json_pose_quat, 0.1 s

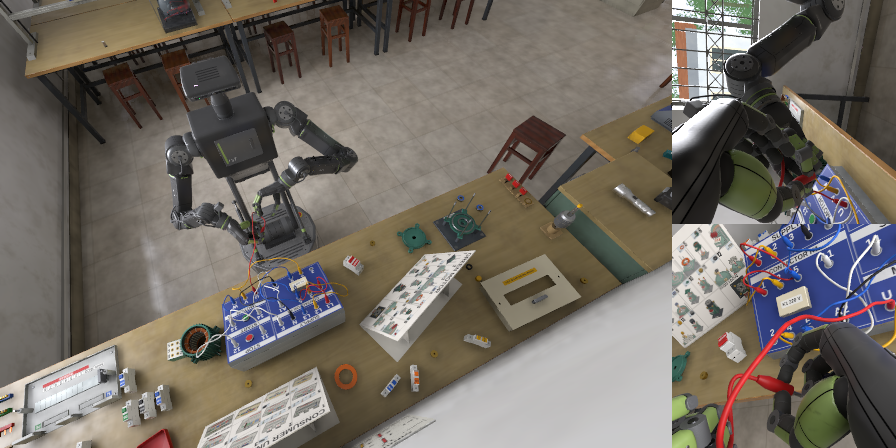R 416 -40 982, 2 91 -42, 95 -15 -28, 0, tips 18 36 106, 22 56 108, 6 45 63, -10 43 56, -22 42 51. L 374 -5 1032, 55 -46 -70, 48 86 -19, 25, tips 15 -27 124, 21 -67 125, 4 -67 125, -12 -67 122, -28 -69 109. Base. Camera 1087 5 2018, -48 18 -86, 42 90 -4
{"right": {"position": [0.416, -0.040, 0.982], "rotation": [0.429, -0.688, -0.489, -0.322], "gripper": 0.000, "thumb": [0.018, 0.036, 0.106], "index": [0.022, 0.056, 0.108], "middle": [0.006, 0.045, 0.063], "ring": [-0.010, 0.043, 0.056], "little": [-0.022, 0.042, 0.051]}, "left": {"position": [0.374, -0.005, 1.032], "rotation": [0.343, 0.199, 0.900, -0.179], "gripper": 0.025, "thumb": [0.015, -0.027, 0.124], "index": [0.021, -0.067, 0.125], "middle": [0.004, -0.067, 0.125], "ring": [-0.012, -0.067, 0.122], "little": [-0.028, -0.069, 0.109]}, "base": [0.000, 0.000, 0.000]}

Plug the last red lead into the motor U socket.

{"right": {"position": [0.426, 0.009, 0.985], "rotation": [0.409, -0.669, -0.453, -0.424], "thumb": [0.019, 0.047, 0.101], "index": [0.021, 0.046, 0.102], "ring": [-0.010, 0.042, 0.056], "little": [-0.021, 0.042, 0.051]}, "left": {"position": [0.363, 0.034, 1.044], "rotation": [0.334, 0.190, 0.904, -0.186], "middle": [0.004, -0.068, 0.125]}}
